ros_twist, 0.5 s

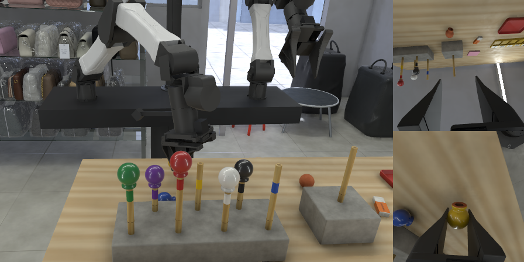R 486 -44 837, 15 16 -97, -76 65 -1, 33. L 384 296 1034, 80 -2 -60, 2 100 0, 58. Camera 1199 -141 1252, -89 18 -41, 17 98 5

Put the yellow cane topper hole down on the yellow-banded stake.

right_twist: {linear: {x: 0.095, y: 0.013, z: 0.123}, angular: {x: 0.31, y: -0.54, z: -0.26}}
right_gripper: {position: 0.023}
left_twist: {linear: {x: 0.000, y: 0.000, z: 0.000}, angular: {x: 0.00, y: 0.00, z: 0.00}}
left_gripper: {position: 0.058}
